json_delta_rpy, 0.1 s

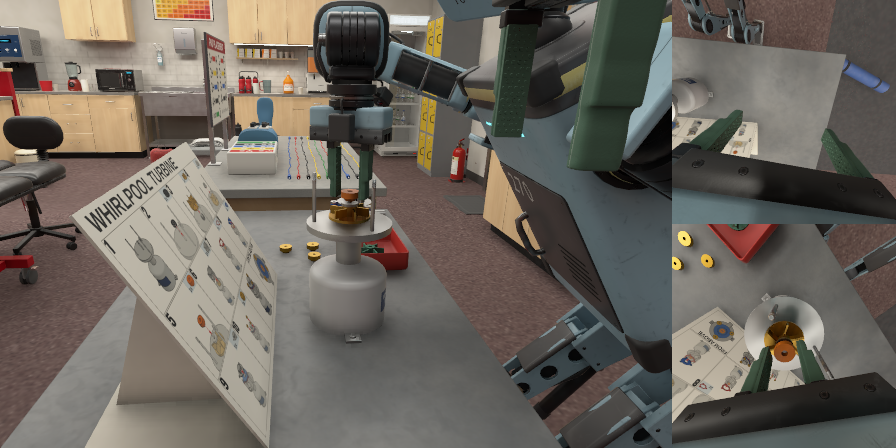R 409 53 215, 0 1 -100, -93 37 1, 35. L 295 417 347, 0 0 -100, 0 100 0, 110. Base. Camera 408 682 375, 3 -95 -32, -100 -4 1

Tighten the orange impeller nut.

{"right": {"position": {"x": 0.1, "y": 0.0, "z": 0.6}, "rotation": {"roll": 0.0, "pitch": 0.0, "yaw": 11.6}}}
